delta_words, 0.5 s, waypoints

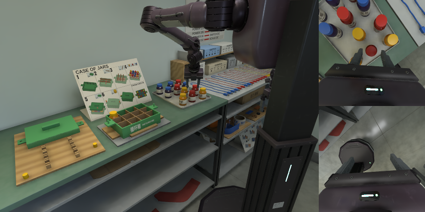R 636 544 1051, 0 100 0, 99 0 15, 110. L 194 437 1187, 3 94 35, 99 1 -11, 55. Base. Camera 1349, -2 43 90, 100 4 0

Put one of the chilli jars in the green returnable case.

R right 0 tipaway 0 L left 2 down 28 away 1 tipaway 0 B500500500
